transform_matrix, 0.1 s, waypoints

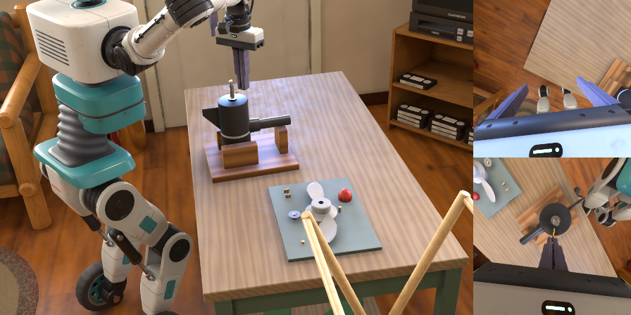R 307 -356 224, 0 0 -100, -22 98 0, 3. L 441 -11 280, 0 0 -100, 0 -100 0, 128. Base. Camera -701 -1515 924, 54 66 -52, 74 -67 -8
right matrix: -0.976 -0.219 0.001 0.307 -0.219 0.976 -0.002 -0.356 -0.001 -0.003 -1.000 0.224; gripper: 0.003
left matrix: 1.000 0.002 0.000 0.441 0.002 -1.000 -0.001 -0.011 0.000 0.001 -1.000 0.280; gripper: 0.128
base: 0.000 0.000 0.000

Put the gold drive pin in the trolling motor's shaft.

right matrix: -0.974 -0.228 0.000 0.304 -0.228 0.974 -0.003 -0.357 0.000 -0.003 -1.000 0.223; gripper: 0.000
left matrix: 1.000 0.002 0.001 0.441 0.002 -1.000 -0.001 -0.011 0.001 0.001 -1.000 0.280
